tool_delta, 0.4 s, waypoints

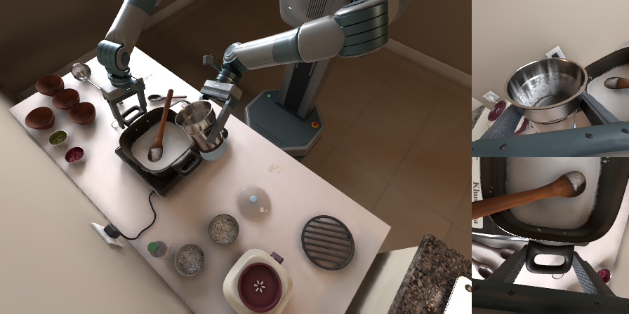R -379 737 544, -11 98 -14, -65 -18 -74, 89. L -101 607 391, -44 39 -81, -68 43 59, 101. Camera 867, 1 89 46, 100 -1 0

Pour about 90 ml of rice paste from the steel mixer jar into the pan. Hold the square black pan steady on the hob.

R499499500501500500490 L526514531513501536490
